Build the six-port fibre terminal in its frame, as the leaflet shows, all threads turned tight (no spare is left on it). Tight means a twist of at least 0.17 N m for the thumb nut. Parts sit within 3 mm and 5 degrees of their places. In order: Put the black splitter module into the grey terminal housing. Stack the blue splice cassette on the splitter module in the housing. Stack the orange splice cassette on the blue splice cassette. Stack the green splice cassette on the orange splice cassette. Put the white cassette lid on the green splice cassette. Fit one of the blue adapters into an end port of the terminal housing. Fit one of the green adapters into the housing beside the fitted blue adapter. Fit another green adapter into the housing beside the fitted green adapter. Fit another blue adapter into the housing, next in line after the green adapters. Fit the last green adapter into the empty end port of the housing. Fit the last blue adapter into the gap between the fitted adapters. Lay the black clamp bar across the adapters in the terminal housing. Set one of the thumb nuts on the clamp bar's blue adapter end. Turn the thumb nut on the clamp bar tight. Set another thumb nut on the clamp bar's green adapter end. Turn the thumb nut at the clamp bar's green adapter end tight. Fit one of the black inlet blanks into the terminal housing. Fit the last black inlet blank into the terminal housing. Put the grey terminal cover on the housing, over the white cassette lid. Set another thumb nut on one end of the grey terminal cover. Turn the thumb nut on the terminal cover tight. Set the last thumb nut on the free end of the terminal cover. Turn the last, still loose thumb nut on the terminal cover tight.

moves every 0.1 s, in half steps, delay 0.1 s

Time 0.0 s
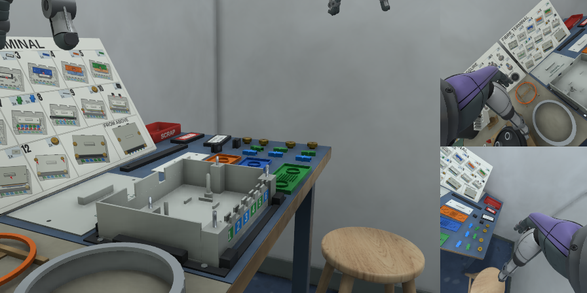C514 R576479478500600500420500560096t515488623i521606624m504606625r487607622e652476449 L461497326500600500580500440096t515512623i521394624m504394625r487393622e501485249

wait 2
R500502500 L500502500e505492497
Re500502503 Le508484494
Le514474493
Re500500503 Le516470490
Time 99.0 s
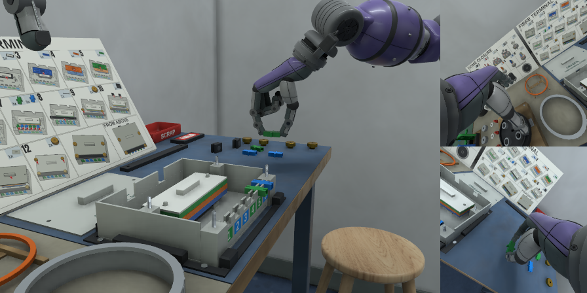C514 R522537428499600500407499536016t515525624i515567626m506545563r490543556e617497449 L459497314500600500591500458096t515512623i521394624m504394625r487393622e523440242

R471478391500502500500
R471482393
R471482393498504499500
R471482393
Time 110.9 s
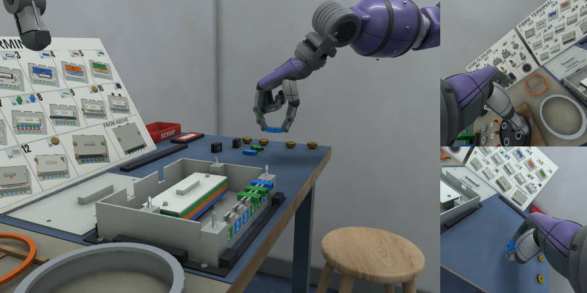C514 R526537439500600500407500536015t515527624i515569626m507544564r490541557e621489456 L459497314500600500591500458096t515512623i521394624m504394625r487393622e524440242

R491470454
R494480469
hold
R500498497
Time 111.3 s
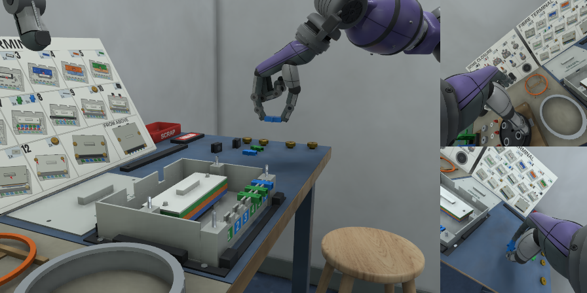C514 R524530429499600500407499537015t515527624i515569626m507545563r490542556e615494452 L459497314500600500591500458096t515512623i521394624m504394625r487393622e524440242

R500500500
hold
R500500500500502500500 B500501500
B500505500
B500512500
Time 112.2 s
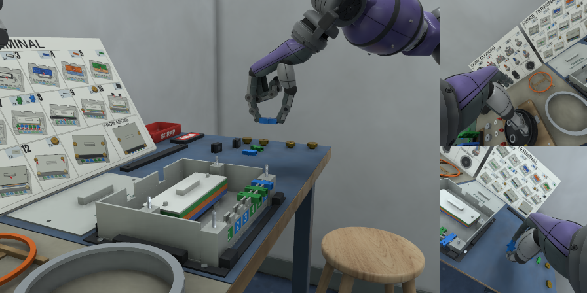C514 R520530421499600500407500537015t515527624i515569626m507545563r490542556e611495446 L455497306500600500591500458096t515512623i521394624m504394625r487393622e521440236

B499535500
B500534500
B500531500
B500526501
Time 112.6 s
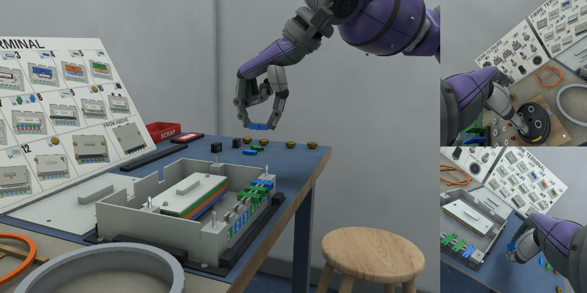C514 R514530408499600500407499537015t515527624i515569626m507545563r490542556e606495433 L449497293500600500591500458096t515512623i521394624m504394625r487393622e515440223

B500519501
B500512500
hold
hold
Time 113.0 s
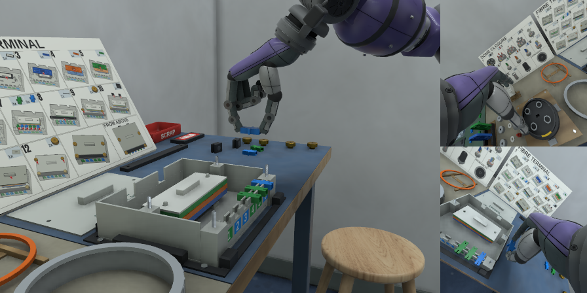C514 R511530401500600500407500537015t515527624i515569626m507545563r490542556e602495425 L446497286500600500591500458096t515512623i521394624m504394625r487393622e512440215

hold
hold
hold
R497504485
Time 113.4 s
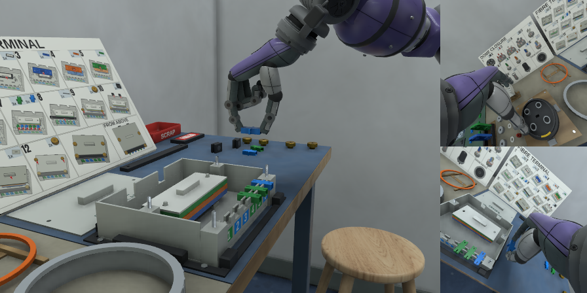C514 R511530402499600500407499537015t515527624i515569626m507545563r490542556e602495425 L446497287500600500591500458096t515512623i521394624m504394625r487393622e512440215

R494508469500502500500
R489516444
R485522423500504500500
R483528404
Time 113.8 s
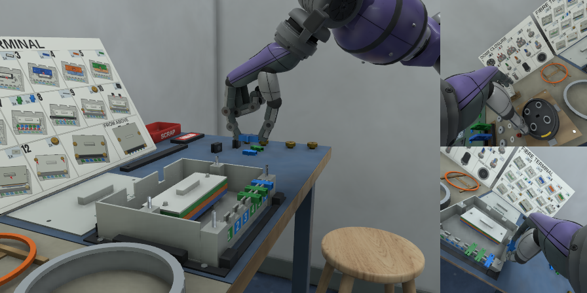C514 R510532394499600500408500538015t515527624i515569626m507545563r490542556e599499421 L446497287500600500591500458096t515512623i521394624m504394625r487393622e511440215

R481532397501504498500
R483536401501504498500
R485538418500504500500e470532439
R492538447
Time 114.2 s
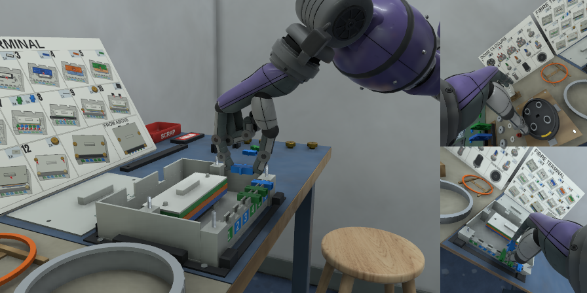C514 R506539374500600500409500541015t515527624i515569626m507545563r490542556e591510406 L446497287500600500591500458096t515512623i521394624m504394625r487393622e511440215

R496534476
R499522494
hold
hold
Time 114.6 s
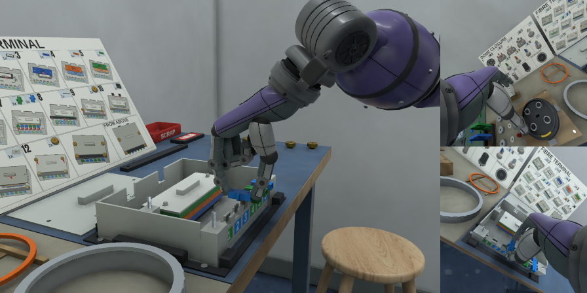C514 R506544369500600500409500542015t515527624i515569626m507545563r490542556e589512400 L446497287500600500591500458096t515512623i521394624m504394625r487393622e511440215

hold
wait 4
R502504501500502500500t502510498i501490498r500501499
R504506501
R503506500500502500500
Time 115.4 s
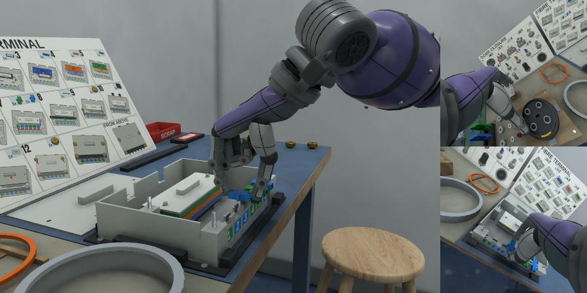C514 R506545369500600500409500542015t515527624i515569626m507545563r490543556e590512401 L446497287500600500591500458096t515512623i521394624m504394625r487393622e511440215

R500506500
R500506500
R500508500
R500510500
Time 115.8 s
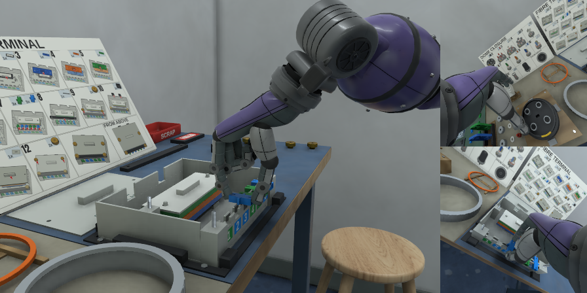C514 R506546369500600500410500543015t516527624i515569626m507545563r490543555e590512400 L446497287500600500591500458096t515512623i521394624m504394625r487393622e511440215

R500512500
R500498500
hold
hold
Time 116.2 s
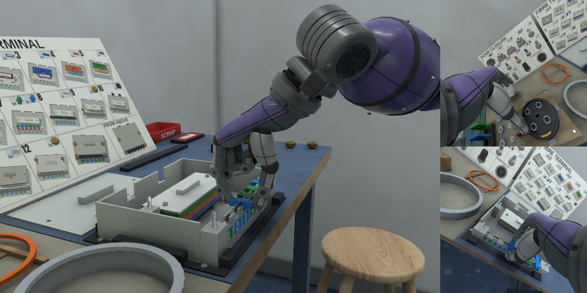C514 R506547369500600500410500543015t516527624i515569626m507545563r490543555e591512400 L446497287500600500591500458096t515512623i521394624m504394625r487393622e511440215

R500500500t500510498
hold
hold
hold
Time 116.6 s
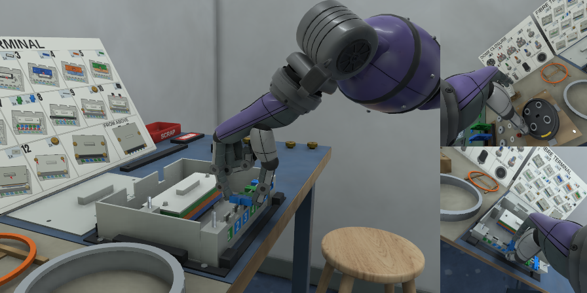C514 R506546369500600500410500543015t515526625i515569626m507545563r490543555e591512400 L446497287500600500591500458096t515512623i521394624m504394625r487393622e511440215

R500504500
R500506500
R500506500
R500506500
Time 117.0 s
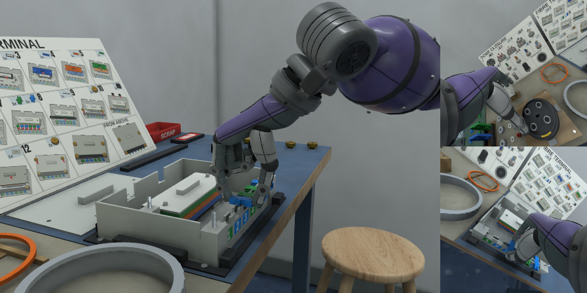C514 R506547369500600500410500543015t515526625i515569626m507545563r490543555e591512400 L446497287500600500591500458096t515512623i521394624m504394625r487393622e511440215

R500508500
hold
R502504501
hold
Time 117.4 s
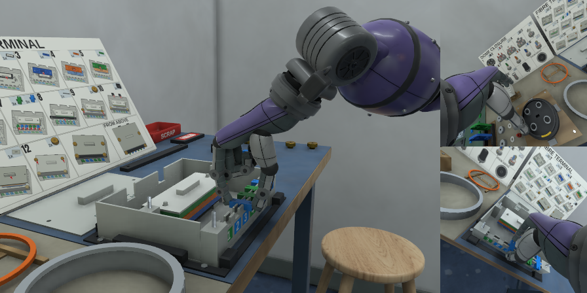C514 R506548369500600500410500543015t515526625i515569626m507545563r490543555e591512400 L446497287500600500591500458096t515512623i521394624m504394625r487393622e511440215

hold
R500502500t500509498i501491498
Rt500504499i501496499
Rt500499500i500501500
Rt500499500
Rt500498500i500501500
R500500500t500498500i500502500
Rt500496500i500504500
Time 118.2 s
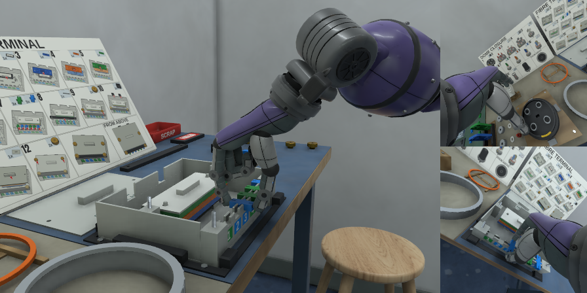C514 R506548369500600500410500543018t515524625i515571626m507545563r490543555e591512400 L446497287500600500591500458096t515512623i521394624m504394625r487393622e511440215

Rt500495500m500499505r500498504
Rm500498507r500497506
Rt500498500m500499507r500498508
Rm500500506
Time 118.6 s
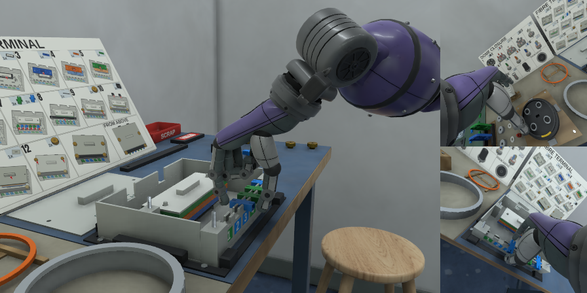C514 R506548369500600500410500543024t515520625i515574626m507543569r490541560e591512400 L446497287500600500591500458096t515512623i521394624m504394625r487393622e511440215

Ri500499500r500500504
R500498500
R500484500
R500468500r500500501
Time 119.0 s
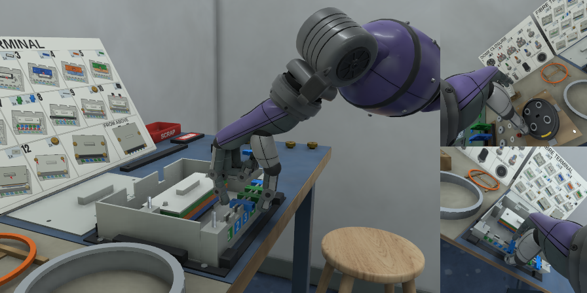C514 R506548369500600500410500543024t515519625i515574626m507543573r490540565e591512400 L446497287500600500591500458096t515512623i521394624m504394625r487393622e511440215

R501444514500502500500m500500501
R503426534500504500500
R508436563500506500500t500499500i500501500e499480543
R513460591501508498500
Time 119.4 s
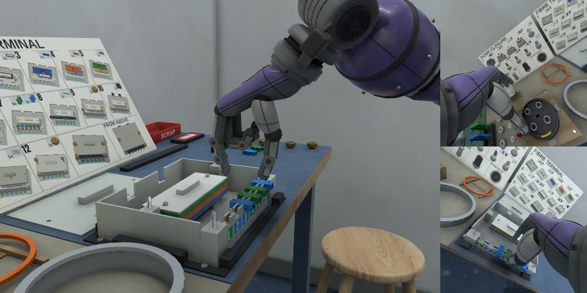C514 R507536374499600500410499544024t515519625i515574626m507543574r490540566e590512402 L446497287500600500591500458096t515512623i521394624m504394625r487393622e511440215

R516488606501510498500
R516500614500512500500
R517508615500512500500
R516510614500512500500e548454555
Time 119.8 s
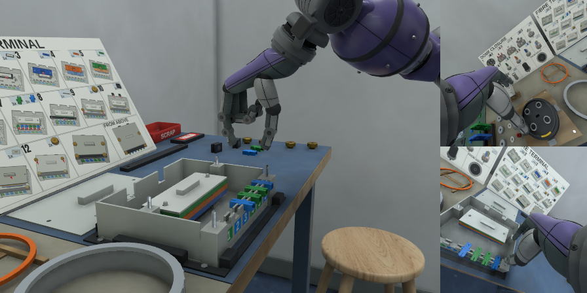C514 R510533395500600500414500551025t515519625i515575626m507543574r490540566e596505413 L446497287500600500591500458096t515512623i521394624m504394625r487393622e511440215

R515510611500510500500
R515510611500510500500
R517510612500512500500
R517510612500512500500
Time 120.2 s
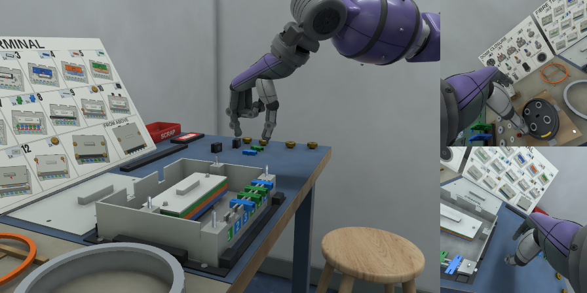C514 R513536418500600500418500557025t515519625i515575626m507543574r490540566e605496423 L446497287500600500591500458096t515512623i521394624m504394625r487393622e512440215

R517510609502510501500
R515510611502510501500
R516510614500512500500e513462526
R515510611500512500500
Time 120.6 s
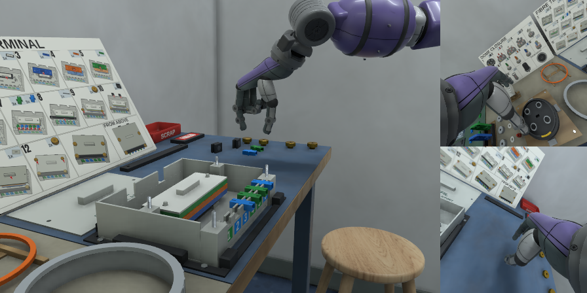C514 R516538441500600500422500563025t515519625i515575626m507543574r490540566e610488429 L446497287500600500591500458096t515512623i521394624m504394625r487393622e512440215

R516512614503512500500
R517518609502510501500
R516528604500510500500
R514544594500510500500
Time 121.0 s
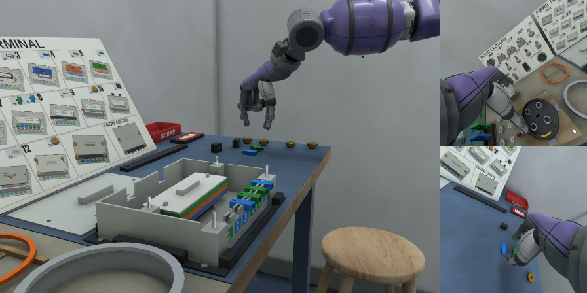C514 R519541464500600500427500569025t515519625i515575626m507543574r490540566e611482433 L446497287500600500591500458096t515512623i521394624m504394625r487393622e511440215

R509554562502508501500
R504556529
R502538504
R500518497501500498500
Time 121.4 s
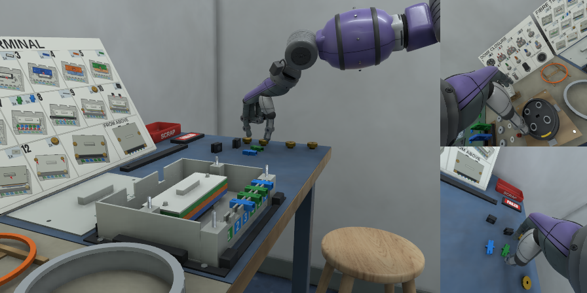C514 R520551475500600500431500572025t515519625i515575626m507543574r490540566e607485432 L446497287500600500591500458096t515512623i521394624m504394625r487393622e511440215

hold
hold
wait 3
Rt500499500i500502500
R498502499
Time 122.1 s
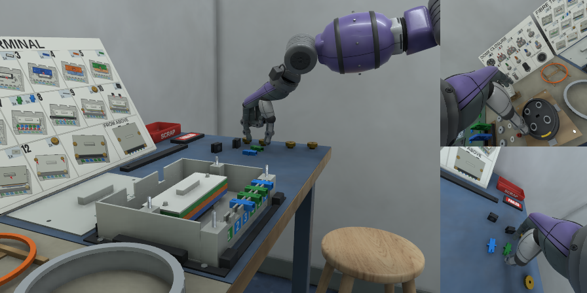C514 R520552474500600500431500572025t515519625i515575626m507543574r490540566e606486432 L446497287500600500591500458096t515512623i521394624m504394625r487393622e511440215

R498506499
R500510500
R500512500
R500512500
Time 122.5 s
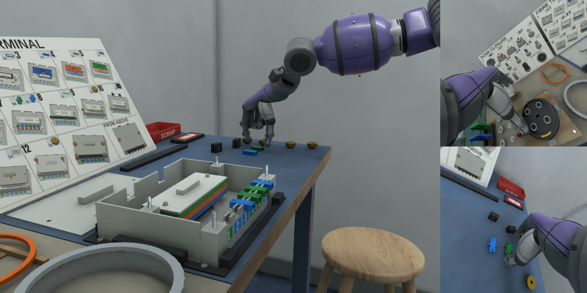C514 R520553474500600500431500572027t515518625i515577626m507543574r490540566e606487431 L446497287500600500591500458096t515512623i521394624m504394625r487393622e511440215

R500512500
R500508500
R500506500
R500506500
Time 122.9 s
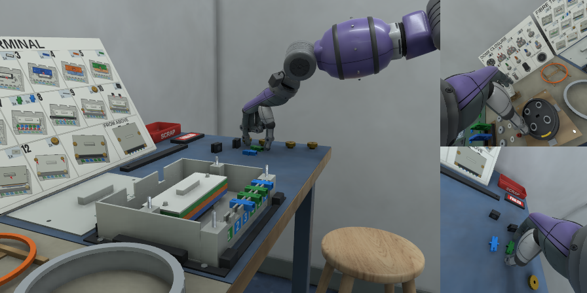C514 R520556474500600500431500572027t515518625i515577626m507543574r490540566e605488431 L446497287500600500591500458096t515512623i521394624m504394625r487393622e511440215

R500508500
R500506500
R500504500
R500504500
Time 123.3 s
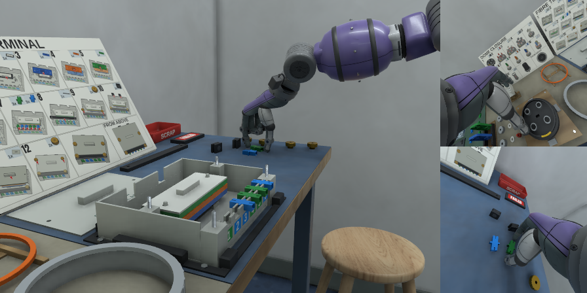C514 R520557474500600500431500572027t515518625i515576626m507543574r490540566e605489430 L446497287500600500591500458096t515512623i521394624m504394625r487393622e511440215

hold
R500500500
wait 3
Ri501500499
hold
hold
R500502500
Rt500503500i499500501
Rt500506500i499497501
hold
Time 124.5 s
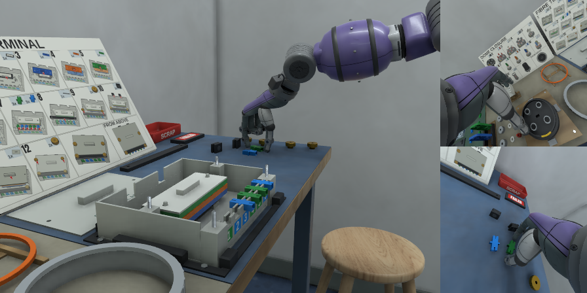C514 R520557474500600500431500572026t515518625i515576625m507543574r490540566e605489430 L446497287500600500591500458096t515512623i521394624m504394625r487393622e511440215

Rt500505500i500494500
Rt500505500i500493500
hold
Rt500505500i500493500
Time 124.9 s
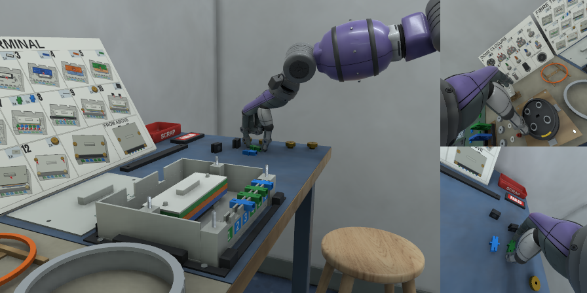C514 R520557474500600500431500572017t515526625i515572626m507543574r490540566e605489430 L446497287500600500591500458096t515512623i521394624m504394625r487393622e511440215

Rt500505500i500492500
Rt500503499i501493499
Rt501507498i502490497m500500497r500500497
Rt501509497i502488496
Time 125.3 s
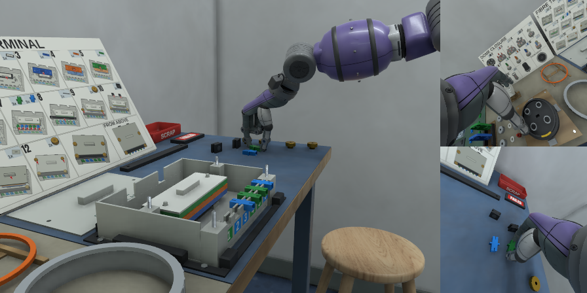C514 R520556474500600500431500572015t515527625i514570626m507543574r490540566e605489430 L446497287500600500591500458096t515512623i521394624m504394625r487393622e511440215

R501488498t501512497i501488497m500500497r500500497
R500468497t501511498i501489498m500500497r500500497
R498438490m500500497r500500497
R495422475500498500500m500500497r500500497
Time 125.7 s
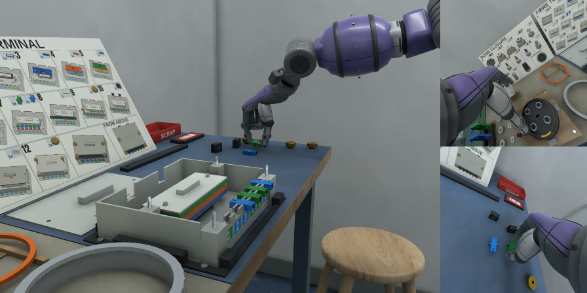C514 R520553474500600500431500572014t515527625i514569626m507543570r490540562e606487431 L446497287500600500591500458096t515512623i521394624m504394625r487393622e511440215

R489426441500494500500
R483446411500490500500t501511497m500500497r500501497
R481468391500488500500
R480482383498488499500m500500497r500501498
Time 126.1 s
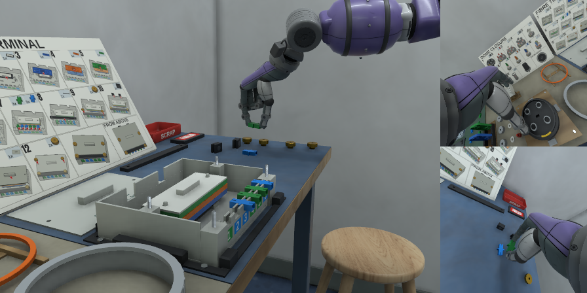C514 R518539461500600501427499569014t515527625i515569626m507543566r490541558e610483433 L446497287500600500591500458096t515512623i521394624m504394625r487393622e511440215

R478490381498490499500
R479494384498490499500m500501498r500501499
R479496384499490502500
R478496381499488502500e475538474
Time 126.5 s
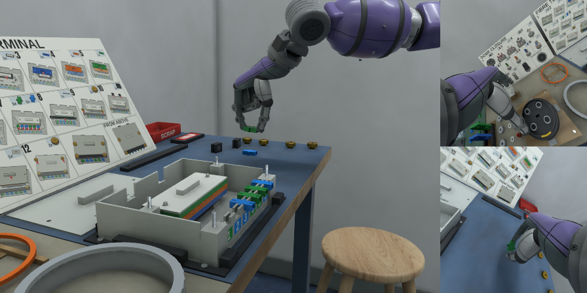C514 R514537437500600501422500563014t515527624i515569626m507544563r490542556e609489429 L446497287500600500591500458096t515512623i521394624m504394625r487393622e511440215

R478494381500488500500e467540471
R479494384498490499500e461542465
R480494383498490499500
R478496381498490499500
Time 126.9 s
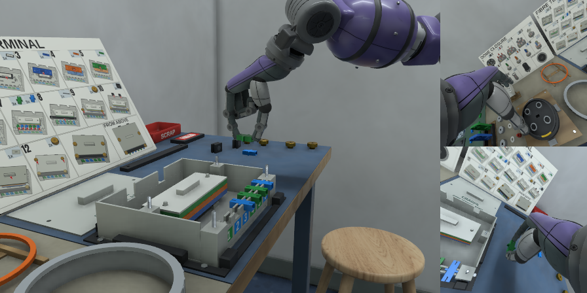C514 R510536413500600500418500557015t515527624i515569626m507544563r490542556e603497422 L446496287500600500591500458096t515512623i521394624m504394625r487393622e511440215

R478496381500488500500
R480494383500488500500
R480494383500490500500
R479496384498490499500e444532439
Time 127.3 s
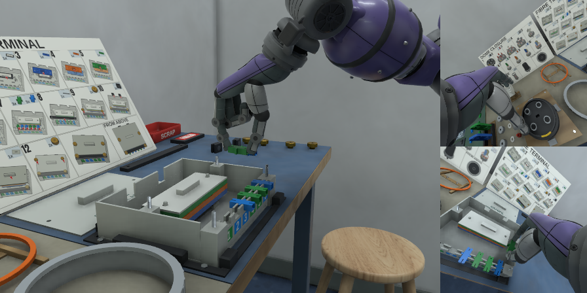C514 R506535389500600501414500551015t515527624i515569626m507544563r490542556e593507411 L446497287500600500591500458096t515512623i521394624m504394625r487393622e511440215

R478500381498488499500e444528436
R479504387500488500500e450524435
R483522398500490500500e465520438
R486540419499492502500e482514452
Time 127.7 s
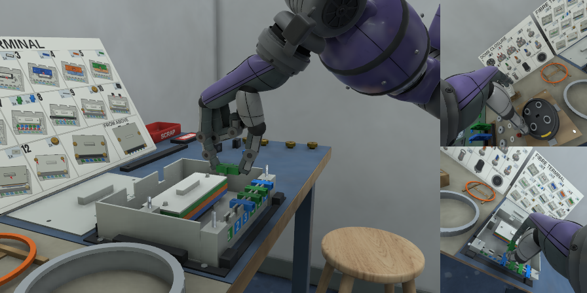C514 R501535365500600500410500544015t515527624i515569626m507544563r490542556e582513398 L446497287500600500591500458096t515512623i521394624m504394625r487393622e511440215

R494548451e499508473
R498544480e509504489
R500526500
R500512503
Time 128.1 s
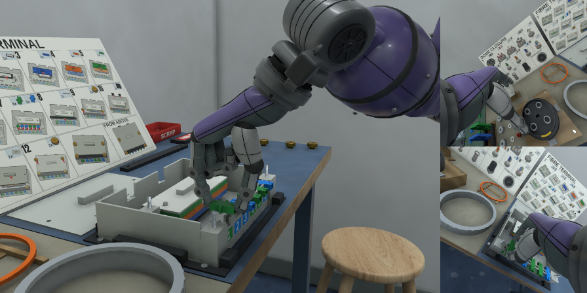C514 R500544356500600500409500542015t515527624i515569626m507544563r490542556e580515391 L446496287500600500591500458096t515512623i521394624m504394625r487393622e511440215

hold
R500500500
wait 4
R501504498
R501506498
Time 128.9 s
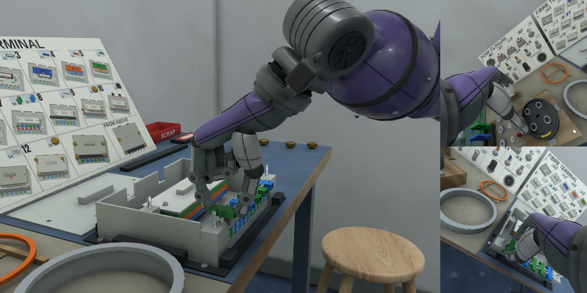C514 R500545356500600500409500542015t515527624i515569626m507544563r490542556e581515391 L446497287500600500591500458096t515512623i521394624m504394625r487393622e511440215

R501506498
R500506500
R500506500
R502506501
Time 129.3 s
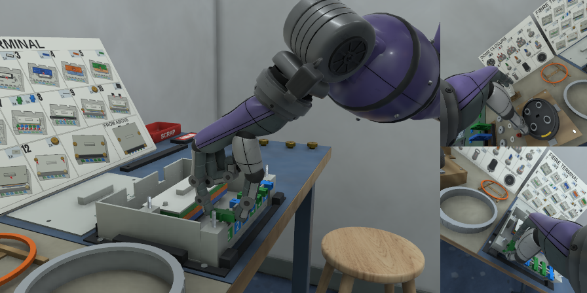C514 R500546356500600500409500542015t515527624i514569626m507544563r490542556e582515391 L446497287500600500591500458096t515512623i521394624m504394625r487393622e511440215

R500508500
R500508500
R501508498
R500496500
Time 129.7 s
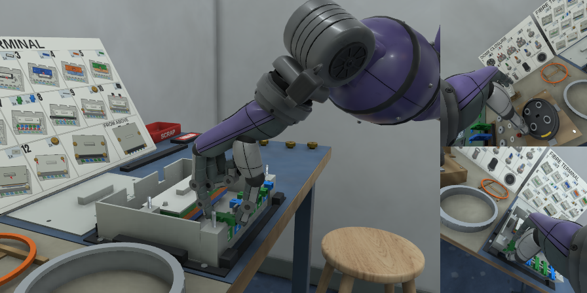C514 R500547356500600500409500542015t515527624i514569626m507544563r490542556e582515391 L446497287500600500591500458096t515512623i521394624m504394625r487393622e511440215

hold
hold
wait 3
R500502500
R500504500
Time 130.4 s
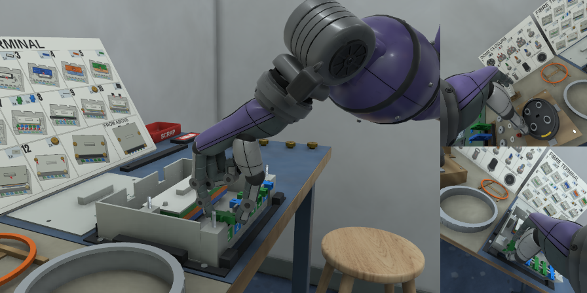C514 R500547356500600500409500542015t515527624i514569626m507544563r490542556e582515391 L446497287500600500591500458096t515512623i521394624m504394625r487393622e511440215

R500506500
R500506500
R500506500
R500506500
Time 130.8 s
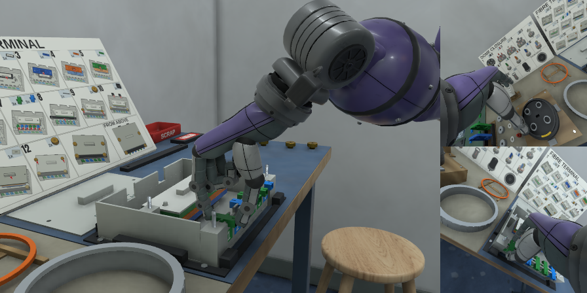C514 R500548356500600500409500542015t515527624i514569626m507544563r490542556e582515391 L446497287500600500591500458096t515512623i521394624m504394625r487393622e511440215

R500506500
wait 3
Rt500505499i501494499
Rt500501500i500499500
R500502500t500499500i500501500
Rt500499500i500502500
Rt500498500i500502500
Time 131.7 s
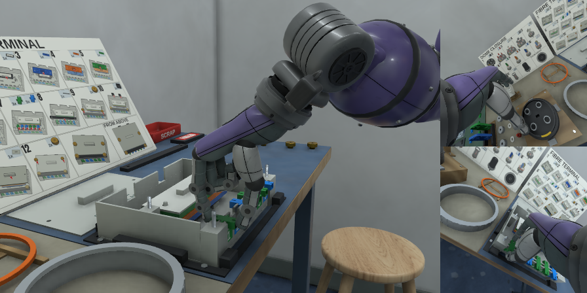C514 R500548356499600500409500542017t515526625i514570626m507544563r490542556e583515391 L446497287500600500591500458096t515512623i521394624m504394625r487393622e511440215

Rt500497500i500503500
Rt500495500i500503500m500499504r500499504
Rm500499507r500498506
Rm499499507r500498506
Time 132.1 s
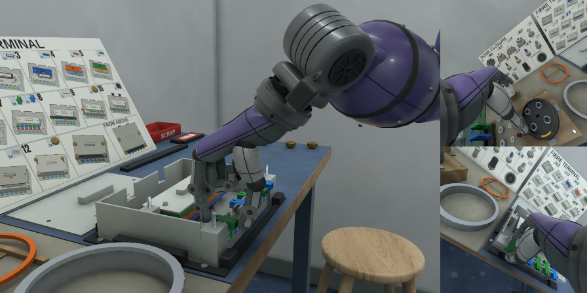C514 R500548356500600500409500542021t515523625i514574626m507544564r490542557e583515391 L446497287500600500591500458096t515512623i521394624m504394625r487393622e511440215

Ri501500500m499500506r500499505
Rr500500504
hold
R500498500m500501502
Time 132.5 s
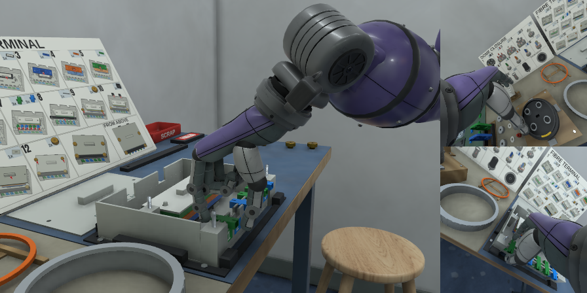C514 R500548356500600500409500542024t515520625i515575626m506543573r490540565e583515391 L446497287500600500591500458096t515512623i521394624m504394625r487393622e511440215

hold
R500488500m500500501
R500468500
R500440503
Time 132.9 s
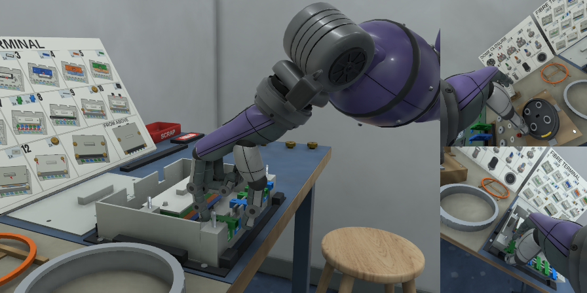C514 R500548356500600500409500542024t515520625i515575626m506544574r490540566e583515391 L446497287500600500591500458096t515512623i521394624m504394625r487393622e511440215

R501412511
R505410535t501499500e472490521
R510430570e492484548
R514462599t500499500e521478569
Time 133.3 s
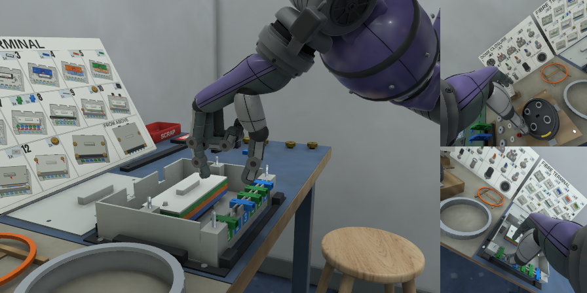C514 R501532359499600500409499542024t515520625i515575626m506543574r490540566e578514392 L446497287500600500591500458096t515512623i521394624m504394625r487393622e511440215

R516490614
R517512615
R517522615
R517524618
